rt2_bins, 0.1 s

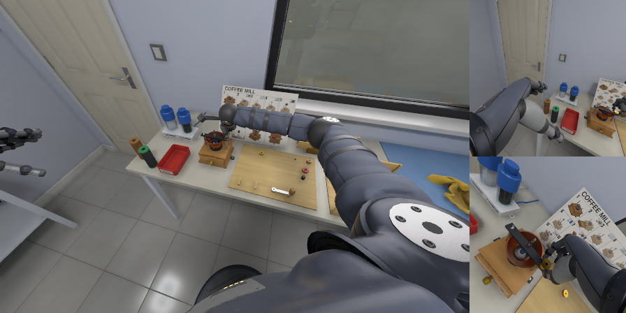R 671 -227 159, 0 1 -100, 94 -34 0, 8, tips 7 31 125, 21 63 126, 7 45 70, -10 42 61, -22 41 56. L 542 296 401, 28 -70 -65, -95 -12 -28, 96, tips 15 12 123, 21 -106 124, 4 -106 125, -13 -107 122, -28 -104 102. Base. Head -24 49. Camera 122 -32 672, 60 -27 -75, -41 -91 0

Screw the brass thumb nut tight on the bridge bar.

0 128 128 128 128 128 128 254 128 128 128 127 128 128 128 128 128 128 128 128 128 128 128 128 128 128 128 128 128 0 128 128 128 128 128 128 128 128 128 128 128 128 128 128 128 128 128 128 128 128
